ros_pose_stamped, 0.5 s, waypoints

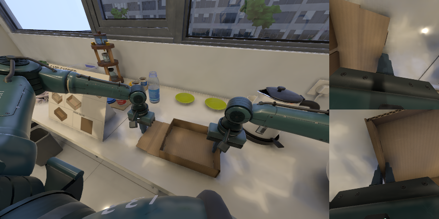R 412 -83 33, 1 0 -100, 1 100 0, 9. L 413 250 15, 0 1 -100, 1 100 1, 0. Base. Head 20 38. Camera 110 30 437, 73 27 -62, 35 -94 0
right_pose: {position: {x: 0.4123, y: -0.0827, z: 0.0333}, orientation: {x: 0.004, y: 1.000, z: 0.000, w: 0.003}}
right_gripper: {position: 0.0090}
left_pose: {position: {x: 0.4126, y: 0.2502, z: 0.0152}, orientation: {x: 0.005, y: 1.000, z: 0.003, w: 0.002}}
left_gripper: {position: 0.0000}
base: {forward: 0.0000, left: 0.0000, turn_left: 0.000}
head: {pan: 0.353, tilt: 0.671}

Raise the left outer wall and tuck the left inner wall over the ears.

right_pose: {position: {x: 0.4126, y: -0.0822, z: 0.0143}, orientation: {x: 0.003, y: 1.000, z: 0.001, w: 0.003}}
right_gripper: {position: 0.0001}
left_pose: {position: {x: 0.4116, y: 0.2433, z: 0.0341}, orientation: {x: 0.005, y: 1.000, z: 0.002, w: 0.002}}
base: {forward: -0.0001, left: 0.0000, turn_left: 0.000}
